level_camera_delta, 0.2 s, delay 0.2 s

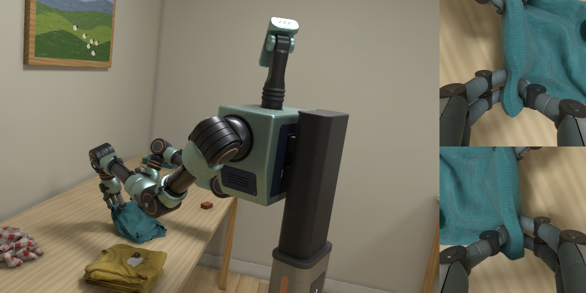R -251 570 1541, -26 92 -29, -80 -4 60, 5, tips 0 -11 144, 12 12 146, -12 12 146. L -313 570 1457, 21 92 32, 76 5 -64, 5, tips 0 11 144, 12 -12 146, -12 -12 146. Base. Camera 646, 2 19 98, 99 -12 0

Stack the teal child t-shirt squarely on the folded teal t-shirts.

R478445516511500514495t500508497i500493497m500492497 L478444516510498514495t500492497i500508497m500508497
